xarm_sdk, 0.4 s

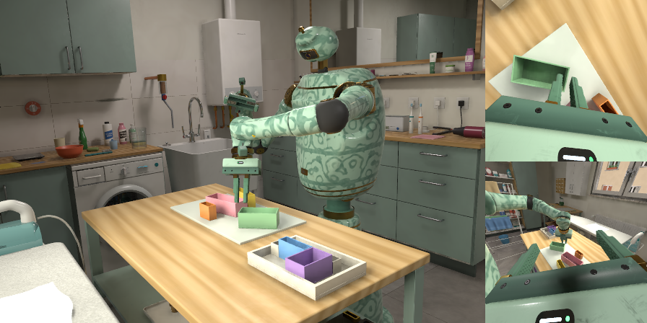R 374 -85 350, 30 95 -7, 92 -27 30, 110. L 498 298 91, 17 29 -94, 88 -48 1, 15. Base. Camera 796 1390 425, -27 -94 -19, -96 28 -5
right.set_servo_cartesian([374.3, -85.5, 350.3, 103.3, -72.2, 149.8])
right.set_gripper_position(850)
left.set_servo_cartesian([498.4, 298.3, 90.7, 179.7, -19.6, 61.4])
left.set_gripper_position(119)
base.move(0.0, 0.0, 0.0)

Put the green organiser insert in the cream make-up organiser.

right.set_servo_cartesian([374.3, -85.4, 350.3, 103.2, -72.2, 149.8])
left.set_servo_cartesian([500.6, 297.3, 76.2, 179.7, -19.6, 61.4])
base.move(0.0, -0.1, 0.0)
